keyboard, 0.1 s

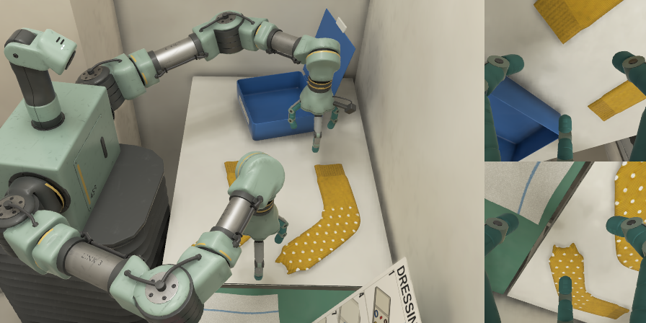R 28 924 658, -1 100 0, -3 0 100, 101, tips 0 -63 147, 49 28 147, -49 28 147. L 188 916 1038, 0 100 0, -1 0 -100, 102, tips 0 63 147, 49 -29 147, -49 -29 147. Base. Camera 1049, 0 70 71, 100 0 0

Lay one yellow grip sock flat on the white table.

R> d13 f12 w9 q2 x18 thumb 0 3 0 index -3 -2 0 middle 3 -2 0 L> d9 f13 s2 q2 x19 thumb 0 -2 0 index -3 2 0 middle 3 2 0
